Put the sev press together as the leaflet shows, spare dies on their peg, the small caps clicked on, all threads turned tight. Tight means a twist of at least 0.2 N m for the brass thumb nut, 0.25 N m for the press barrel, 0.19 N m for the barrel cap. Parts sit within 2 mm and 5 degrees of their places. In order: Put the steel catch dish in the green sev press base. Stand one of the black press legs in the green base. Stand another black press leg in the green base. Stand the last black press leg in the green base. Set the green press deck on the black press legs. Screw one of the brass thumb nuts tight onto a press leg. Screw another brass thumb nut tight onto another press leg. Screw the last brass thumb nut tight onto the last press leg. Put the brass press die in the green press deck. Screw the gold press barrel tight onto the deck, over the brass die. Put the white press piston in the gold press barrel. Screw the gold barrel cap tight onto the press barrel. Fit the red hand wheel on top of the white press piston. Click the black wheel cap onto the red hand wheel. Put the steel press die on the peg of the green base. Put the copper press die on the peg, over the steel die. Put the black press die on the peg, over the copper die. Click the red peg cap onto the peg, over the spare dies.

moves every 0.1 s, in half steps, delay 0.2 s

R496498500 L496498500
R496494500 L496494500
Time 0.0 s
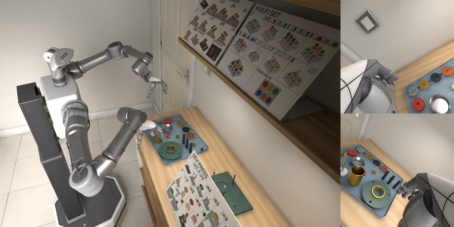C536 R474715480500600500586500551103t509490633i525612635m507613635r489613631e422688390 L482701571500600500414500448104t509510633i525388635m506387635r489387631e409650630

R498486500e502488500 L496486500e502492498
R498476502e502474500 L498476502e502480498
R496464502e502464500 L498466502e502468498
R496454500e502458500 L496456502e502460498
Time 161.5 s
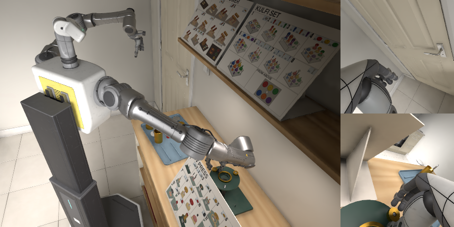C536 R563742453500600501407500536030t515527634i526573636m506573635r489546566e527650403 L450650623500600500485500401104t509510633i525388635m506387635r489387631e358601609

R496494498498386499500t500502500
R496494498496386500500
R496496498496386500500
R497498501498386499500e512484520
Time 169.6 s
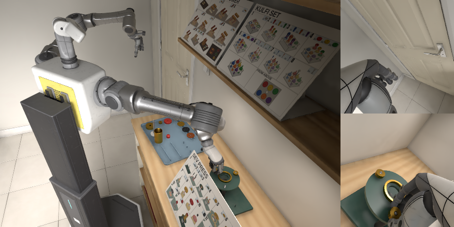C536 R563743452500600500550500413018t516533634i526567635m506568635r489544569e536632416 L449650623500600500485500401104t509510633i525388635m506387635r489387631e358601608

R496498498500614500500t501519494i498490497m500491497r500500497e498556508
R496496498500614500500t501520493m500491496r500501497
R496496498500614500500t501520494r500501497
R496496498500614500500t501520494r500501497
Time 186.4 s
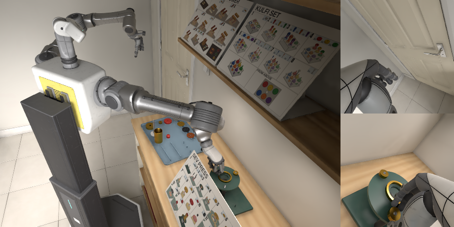C536 R563743452500600500564500423028t515528634i525572635m507572635r489543571e535629415 L449650623500600500485500401104t509510633i525388635m506387635r489387631e358601608

R498498499500506500500t500503500i500501500m500496500
R498498499500506500500t500503501i500501500m500495500
Rt500498500
R497496501501528498500t500505499i500495499m500498499
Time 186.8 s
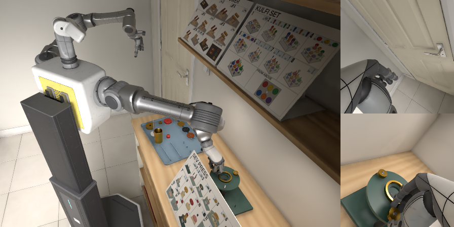C536 R563743452500600500561500421021t515531634i526570636m507568635r489543571e535630415 L449650623500600500485500401104t509510633i525388635m506387635r489387631e358601608

R498498499501566498500t501517494i499490497m499493496r500501497
R497498501500592500500t503528490i498485495m499487493r500500497
R498498499499600502500t503532486i497484494m499484492r500500497
R498498499500602500500t503531487r500500497
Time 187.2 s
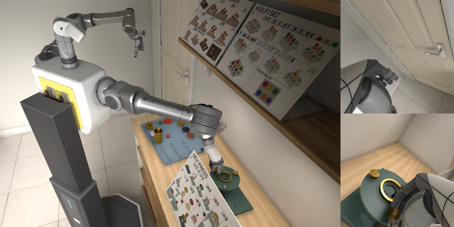C536 R563743452500600500534500406018t516533634i526568635m507566635r489544569e536633416 L449650623500600500485500401104t509510633i525388635m506387635r489387631e358601608

R496498498500602500500t503531487i497483494r500500497
R496496498500602500500t503531487r500500497
R497496496500602500500t503531487r500501497
R496498498500602500500t503531487r500501497
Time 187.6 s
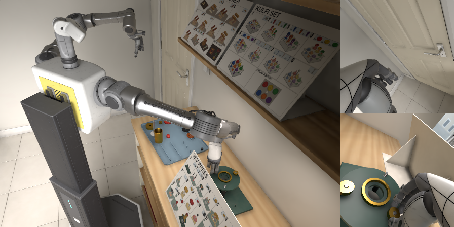C536 R563743453500600500464500407016t516534633i525568635m507565634r489544565e536642418 L449650623500600500485500401104t509510633i525388635m506387635r489387631e358601608

R496498498500602500500t503531487r500501497
R495496497501600498500t503531487r500501498e485530478
R495498497501600498500t503531487
R495498497500596500500t502531487m499486494r500501499
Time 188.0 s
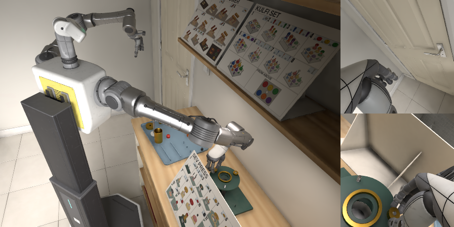C536 R563743453500600499411500454016t516534633i525567635m507565634r489545562e535649417 L449650623500600500485500401104t509510633i525388635m506387635r489387631e358601608

R495496497502588501500t502532487r500501499
R495496497503582499500t502532487
R495498497501580498500t502532486
R495498497500580500500t502532486
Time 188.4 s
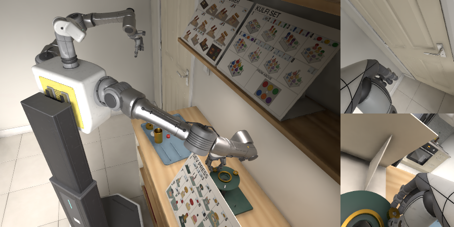C536 R563743453500600500401500517016t516533634i525567635m506565635r489546560e531652410 L449650623500600500485500401104t509510633i525388635m506387635r489387631e358601609

R493498496500580500500t502532486
R493498496500560500500t502533486
R491496495503530499500t502534486m500491495
R492498498503510499500t502533486m501489495
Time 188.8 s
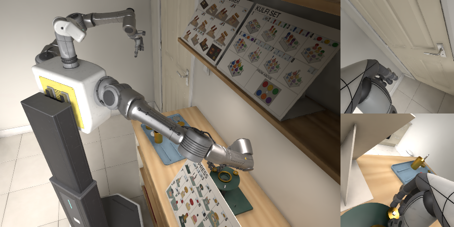C536 R563743453500600499424500565016t516533634i526567635m505563634r489546560e525650400 L449650623500600500485500401104t509510633i525388635m506387635r489387631e358601609

R494498499t502532486
Rt502532486
Rt502532486
Rt502532487
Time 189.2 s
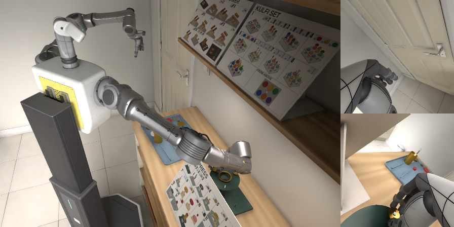C536 R563743453500600501430499571016t516533633i526567635m506564634r489546560e523649397 L450650623500600500485500401104t509510633i525388635m506387635r489387631e358601609

Rt501532487
Rt501532487
Rt501532487
Rt501532487
R492498498498518499500t501532487
R492498498498548499500t501532487
R492498498500552500500t501532487
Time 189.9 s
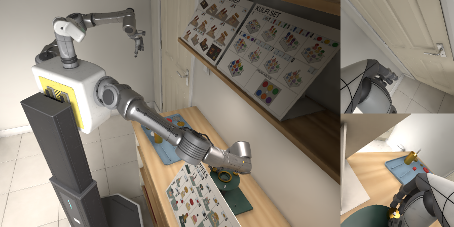C536 R563743453500600501430499571016t516533634i526566635m506564634r489546560e523649397 L449650623500600500485500401104t509510633i525388635m506387635r489387631e358601609

R495498497500530500500t501533486
Rt501533486
Rt501533486
R494498499t501533486
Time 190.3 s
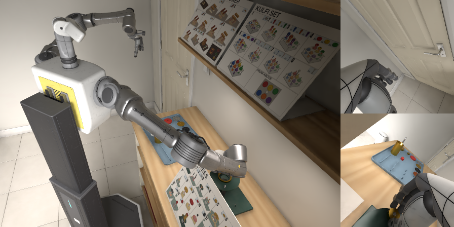C536 R563742452500600500451500587017t516533634i526566635m507565635r489546560e519647391 L449650623500600500485500401104t509510633i525388635m506387635r489387631e358601608

Rt501533486
Rt501531487m499488494
Rt500516496i499493498m499494498
Rt500499500i500499500m500499500
Ri500501500m500501500
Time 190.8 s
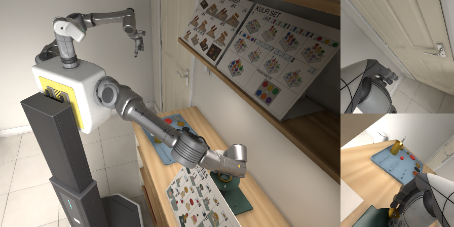C536 R563742452500600500452500587017t516533634i526567635m507565635r489546560e519647391 L449650623500600500485500401104t509510633i525388635m506387635r489387631e358601609

hold
Rt500501500i500501500m500501500
Rt500500499i500502500m500502500
Rt500497500i500505500m500504500
Rt500497499m500504499
Ri500501500
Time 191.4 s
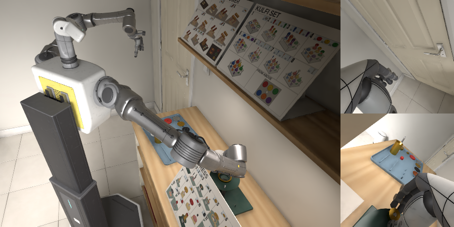C536 R563742452500600500452500588022t515530634i526569635m507568635r489546560e519647391 L449650623500600500485500401104t509510633i525388635m506387635r489387631e358601608

Rm500501500r500500501
hold
hold
R497498501500498500500t500498501
R497498501500496500500
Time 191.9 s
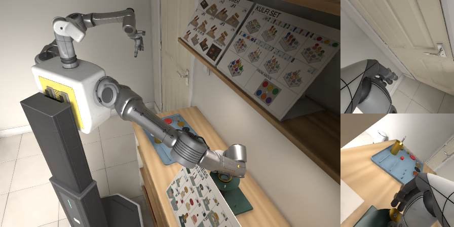C536 R563743452500600500452500588027t515528633i526571635m507571635r489546561e519647391 L449650623500600500485500401104t509510633i525388635m506387635r489387631e358601609

R496498498500494500500
R496498498500486500500
R496496498500452500500
R498496499500418500500
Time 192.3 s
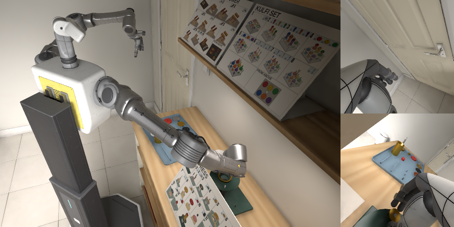C536 R563743452500600500449500586027t515528633i526571635m507571635r489546561e519647392 L449650623500600500485500401104t509510633i525388635m506387635r489387631e358601608

R500496500500398500500t500499500e545524572
R500496500498394499500
R498498499497394501500t500499500
R498498499497402501500
